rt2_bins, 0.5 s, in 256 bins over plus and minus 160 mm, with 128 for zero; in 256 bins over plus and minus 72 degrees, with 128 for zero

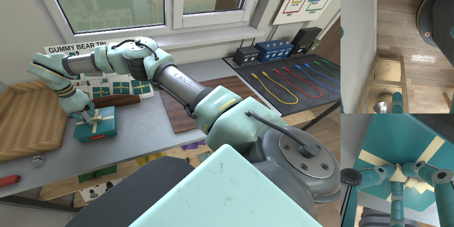R 571 18 68, -1 -2 -100, -39 -92 2, 13, tips 0 -13 145, 13 8 145, -13 8 145. L 222 431 168, 0 0 -100, 30 -95 0, 142, tips 0 82 147, 71 -41 147, -71 -41 147. Base. Head -37 50. Camera 83 -44 525, 51 -39 -77, -61 -80 0

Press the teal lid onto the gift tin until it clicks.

0 128 128 129 128 128 128 209 128 115 133 143 136 135 113 136 135 128 128 128 128 128 128 0 128 128 128 128 128 128 128 128 128 128 128 128 128 128
